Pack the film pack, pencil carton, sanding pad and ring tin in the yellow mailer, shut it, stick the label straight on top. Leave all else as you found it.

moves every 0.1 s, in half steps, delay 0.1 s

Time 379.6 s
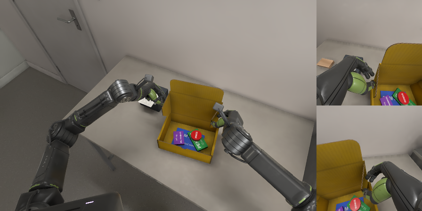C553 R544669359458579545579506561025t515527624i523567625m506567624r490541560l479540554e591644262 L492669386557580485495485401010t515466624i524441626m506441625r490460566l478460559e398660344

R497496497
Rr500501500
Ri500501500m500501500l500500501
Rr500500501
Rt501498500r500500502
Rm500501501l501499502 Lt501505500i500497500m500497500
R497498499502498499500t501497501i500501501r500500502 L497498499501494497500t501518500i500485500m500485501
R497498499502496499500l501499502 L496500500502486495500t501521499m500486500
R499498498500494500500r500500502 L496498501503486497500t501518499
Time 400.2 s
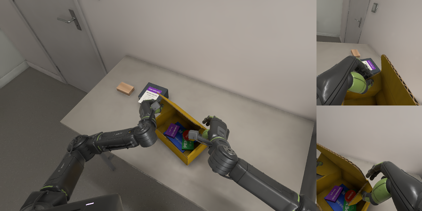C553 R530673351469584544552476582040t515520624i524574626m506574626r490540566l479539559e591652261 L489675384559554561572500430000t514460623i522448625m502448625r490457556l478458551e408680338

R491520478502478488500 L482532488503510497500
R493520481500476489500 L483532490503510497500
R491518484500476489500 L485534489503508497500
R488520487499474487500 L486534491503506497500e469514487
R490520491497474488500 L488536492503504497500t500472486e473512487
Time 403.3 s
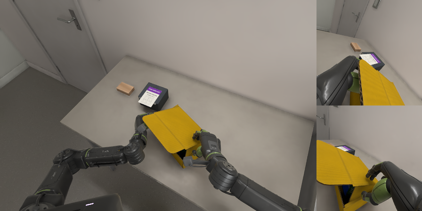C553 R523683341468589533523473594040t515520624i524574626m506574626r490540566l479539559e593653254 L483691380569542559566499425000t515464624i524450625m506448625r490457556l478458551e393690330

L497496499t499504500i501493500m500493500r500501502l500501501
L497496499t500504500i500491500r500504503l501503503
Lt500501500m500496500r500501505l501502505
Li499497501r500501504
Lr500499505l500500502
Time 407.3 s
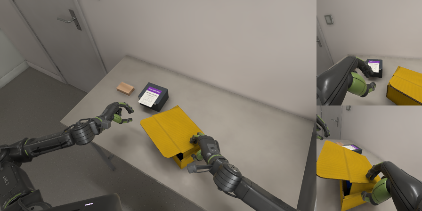C553 R521688339463589528505472596040t515520624i524574626m506575625r490540566l479539559e594653248 L455676374559578520493529405020t515471624i523435625m506436625r490460566l479461560e351655319

R500514496498484501500 L483476485503528525500
R499514496m500499500 L483478485503530525500e487468490
R496514495500496500500 L484478487505530524500e491470493
R497512497 L494476481505528524500
R499510496 L510476472504528526500
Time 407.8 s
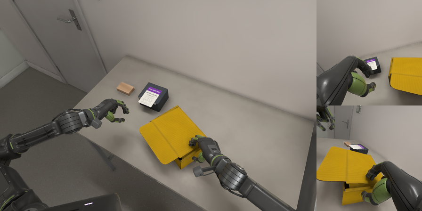C553 R520692338461589524495473596040t515520624i524574626m506574626r490540566l479539559e594653247 L451670370544589509462528412020t515471624i523435625m506436625r490460566l479461560e349647318

R499504498 L530472467506528526500
Rm500499499 L545472461505528524500
R501502497 L553472455505528524500
L554472452505528524500
L552470453503528525500
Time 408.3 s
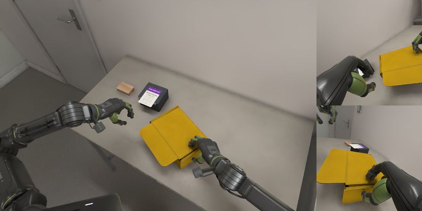C553 R520693338461589523495473596040t515520624i524574626m507574625r490540566l479539559e594654247 L460664360524597505435520427020t515471624i523435625m506436625r490460566l479461560e361643329

R499500498 L551470456503528525500
L546474460504524520500
Rm499499501 L535482469504518516500
L520488481501512508500
hold
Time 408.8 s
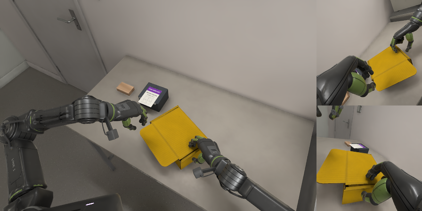C553 R521693338461589523495473596040t515520624i524574626m506574625r490540566l479539559e594654247 L471658351507600505418508443020t515471624i524435625m506436625r490460566l479461560e375636338

hold
L497498499500500500500
Le495492498
hold
Rm501500500
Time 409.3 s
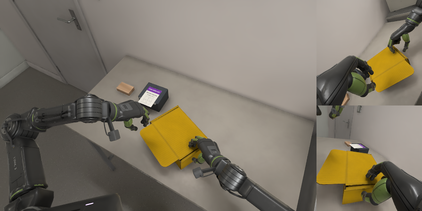C553 R521693338461589523495473596039t515520624i524574626m506574625r490540566l479539559e594653247 L471657350506600504417508444020t515471624i523435625m506436625r490460566l479461560e375635338

hold
R503500501
R512498508
R518498512m499500500
R520496513
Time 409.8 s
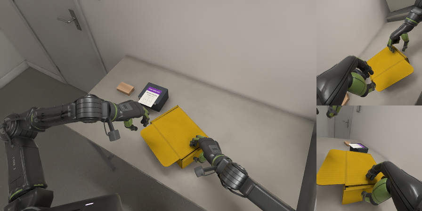C553 R523693340461589523495473596039t515520624i524574626m507574625r490540566l479539559e594653247 L471657350506600504417508444020t515471624i523435625m506436625r490460566l479461560e375635338

R517490510500502500500m499501500
R511480506
R507472506500504500500
R507470506500506500500
R507474506500508500500
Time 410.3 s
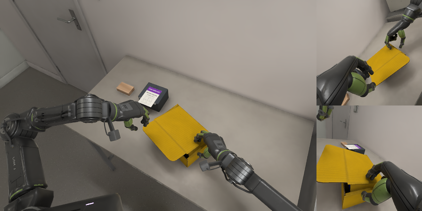C553 R526688342461589524498473596040t515520624i524574626m506575625r490540566l479539559e594651247 L472657350506600504417508444020t515471624i523435625m506436625r490460566l479461560e375635338

R507476506500508500500m500499500
R507480506500508500500
R507482506500506500500
R509484505502504499500i500501500
R509484505502504499500
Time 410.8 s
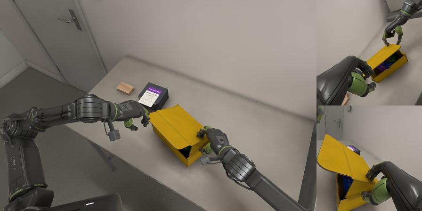C553 R529683344463589527504473596040t515520624i524574626m506574625r490540566l479539559e594650247 L472657350506600504417508444020t515471624i523435625m506436625r490460566l479461560e375635338

R505488502500504500500
hold
hold
hold
R504494494502508499500 L510500483500498500500
R509492490504516499500 L524502469500496500500
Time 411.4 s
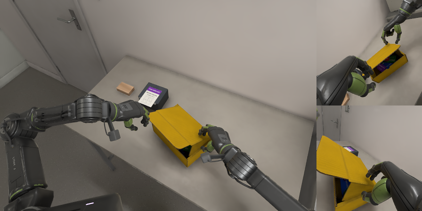C553 R530682345463589528507473596040t515520624i524575626m506574625r490540566l479539559e594649247 L472657350506600504417508444020t515471624i523435625m506436625r490460566l479461560e376634338

R517488483506526498500 L532502461502494499500
R523484482506532500500 L535502458502492499500
R532486498502534506500e503492492 L536504455500494500500
R540492519498532512500e497496510 L535504458500494500500
R548498539494530517500e497502519 L533502463500494500500
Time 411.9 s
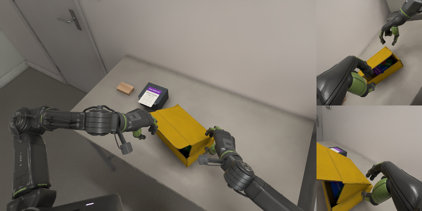C553 R537679343470587539532470590040t515520624i524575626m506574625r490540566l479539559e594649245 L481659339506600505421508440020t515471624i523435625m506436625r490460566l479461560e387631343

R552504555492528523500 L526502468
R552506561491526525500 L513500480500498500500
R548506560491526525500t500494500i500506500m500506500
R534514564490526523500t500482500i500517500m500518500 L497498497
R517524569490526523500t500481500i500518500m500519500
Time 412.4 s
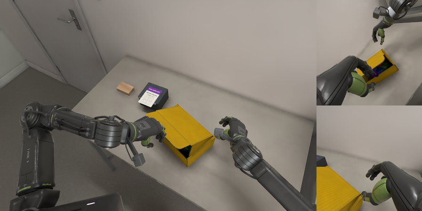C553 R550681359462583541559488580047t515516624i524579626m506578625r490540566l479539559e593651254 L486659334506600505422508437020t515471624i523435625m506436625r490460566l479461560e393629344

R497538574491526525500
R484546578491524525500
R477550572492522523500
R476550559492520518500
R479548528496512510500
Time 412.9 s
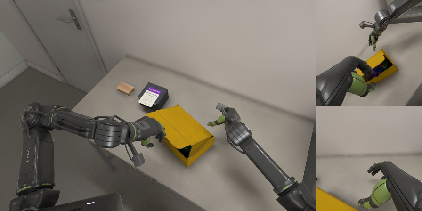C553 R548693379452577542575511566080t515499624i524594626m506594625r490540566l479539559e584659273 L486659334506600505422508437020t515471624i523435625m506436625r490460566l479461560e393629344

R482540503
R491522493500502500500e498506501
hold
hold
hold
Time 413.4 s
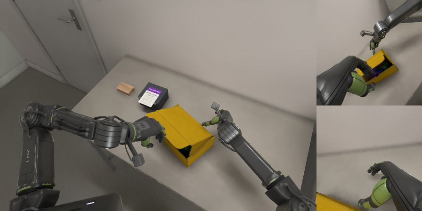C553 R545700381451576543577514562080t515499624i524594626m506594625r490540566l479539559e583661275 L486659334506600505422508437020t515471624i523435625m506436625r490460566l479461560e393629344

R494502496 L504506505495500504500
R488506492 L512516508491500510500
R491506493 L518524512491500510500
L519528514494500507500
L509532507
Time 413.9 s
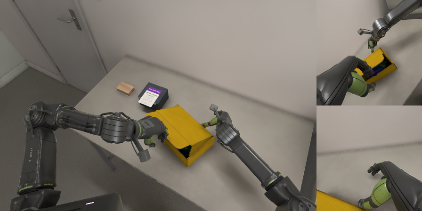C553 R544701380451576543577514562080t515499624i524594626m506594625r490540566l479539559e583661274 L489663336500600500422500437020t515471624i523435625m506436625r490460566l479461560e398631345

L497536499502500499500
L489540494506500493500m500496501
Rt500497500 L487544490510498487500m500494502
Rt499495500 L490548491513498484500m500493503
Rt499494499 L494548496514500481500m500492503
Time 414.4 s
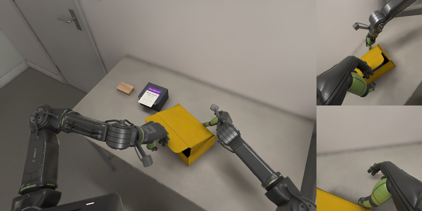C553 R545701380451576543577514562075t515504625i524594626m506594625r490540566l479539559e583661274 L488674335505600504423507437016t515471624i523438625m506441623r490460566l479461560e394639345

Rt499492499e497502503 L501546504516500481500i501497501m501491504e474546495
Rt499490498 L510544509517500478500i501495501m501489504e483548494
Rt499487498 L519542514519500477500m501487505
Rt499483497 L525538518519500477500i502490502m501483506
Rt498478496 L529534525518500475500i502487504m501480507
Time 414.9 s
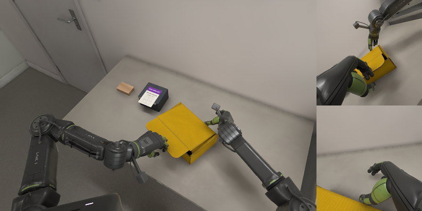C553 R546700380452576543577514562067t516513626i524594626m506594625r490540566l479539559e583661274 L490686337523595519426530440010t515471624i522446622m506446621r490460566l479461560e389652344

Rt498473495 L533530530516500476500i503482506m501477508
Rt498467495 L537526533517500478500i503478506m502474508
Rt500478495 L534524525518502480500i502487502m501482504
Rt501487496 L525518518515502483500i500499500m501490502
Rt502491497 L519514514510500487500i499507499m500496501
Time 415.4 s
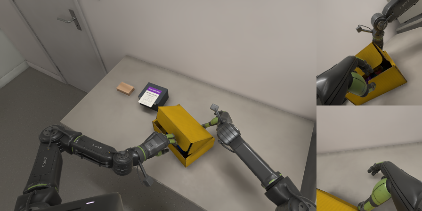C553 R544701380451576543577514562089t513491623i524594626m506594625r490540566l479539559e583661274 L499693344541585533434552447031t515471624i525426627m507424629r490460566l479461560e389666341

Rt502495498 L512506508505500491500i499509498m500501499
Rt502497499 L503502503503500497500m500504499
Rt502500499 Lm500505498
Rt502502500 Li499501500m499504498
Lt501492498i499505499m499508497r500500498l500500499
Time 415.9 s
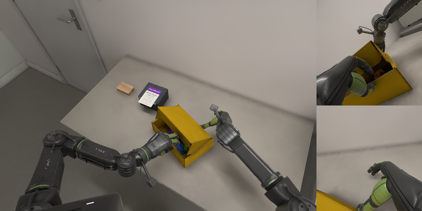C553 R544701380451576543577514562088t515491622i524594626m506594625r490540566l479539559e583661274 L501695346545582537437558449024t515471624i524435625m507429627r490460566l479461560e390669340

Lt502485496i499508498m499510497r500500497l500500497
Lt502484495i499508498m500509497r500500497
Lt501491498m500504499r500500497l501500497
Rt499498499 Lt500500501i500500501m500498501r500500497
Rt499498499 Lt499503501r500500497l500499498
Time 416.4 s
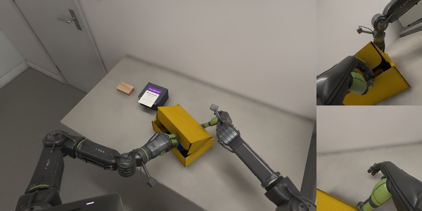C553 R544701380451576543577514562085t516494622i524594626m506594625r490540566l479539559e583661274 L501695346545582536436558449001t516459622i523444623m506442622r490460562l479461556e389669340

Rt499498499 Lt500501501m500498502l500499498
Lt500501500r500499498
Lt500504501i501495501m501496502l500499499
Rt499498500 L497502499500502500500t500502501i501500500m501498501r499499501l500500501
L492512501500508500500t500505501i500495500m500495501l500500502
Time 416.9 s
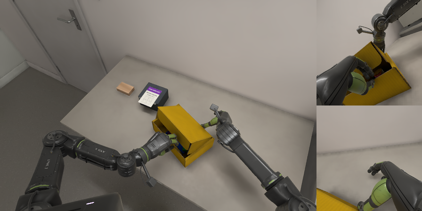C553 R544701380451576543577514562085t515494622i524594626m506594625r490540566l479539559e583661274 L501695346545582536436558449009t516464624i524440625m506441624r490459559l479460554e389669340

L487522501498508501500t499506501i500496500m500494501r500502504l501502504e478496494
L487524499498506501500r500502504
R499490496t500500499 L490520497t500503500m500495501l500501503
R500474496502504499500 Lm500497501r500500502
R496450489501506497500
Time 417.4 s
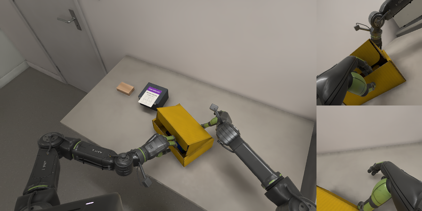C553 R544699379452576543578514562084t515495622i524594626m506594625r490540566l479539559e583661274 L498700346546582534434557452020t515470624i524435625m506434625r490461564l479461558e385670338

R483432479496506491500t500500501 Lr500499501l500500501
R463428467493506483500t500501501 Lr500499501
R442434458490502474500t500504502 Li500501500m500500501
R434442453488498470500
R432448454488498470500 Lm500501500
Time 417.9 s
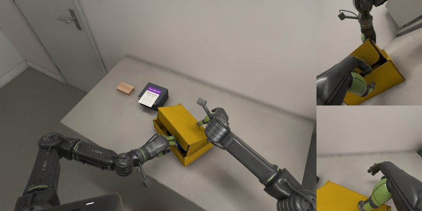C553 R534682371467586540581504559081t515498624i524594626m506594625r490540566l479539559e581652280 L498700346546582534434557452021t515470624i524435626m506434626r490460566l478461559e385670338

R443466460490500476500t500501501 Li500502500
R458494471496500484500 Lm500501500
R474514483499498492500 L501494497m500502500
R484520487500498496500 L501484497i499502499
R487522488502500495500 L498472494m500500499
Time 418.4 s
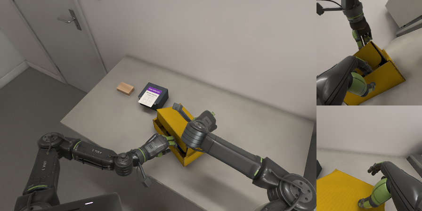C553 R525681364479591537581495559079t515500625i524594626m506594625r490540566l479539559e577649287 L498699346546582533434557451018t515470624i524436625m506437626r490460566l478461559e385669338

R487522490504500494500 L490464491501500502500i500499500
R487526490504500494500 L481460486498500505500m501498499
R487532490504500494500 L475454482493500509500
R490536491503500492500 L475448482491500514500e495436515
R493536492503498492500t495498499 L481446484488500518500i500501500m500497499e505424517
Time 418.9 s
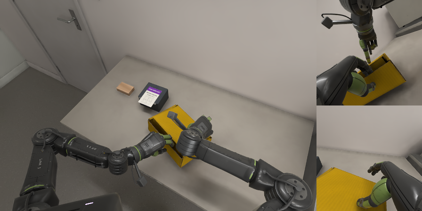C553 R522686362483590540581489558082t519497624i524594626m506594625r490540566l479539559e576652288 L493689343540587530430550449020t515470624i524435625m507436625r490460566l478461559e383660340

R496534495 L487452488488500518500
R500544496500500494500t490505500 L494456490492502512500
R501526502504502494500t495504500 L493478494495500509500m500500501
Rt499503501
hold
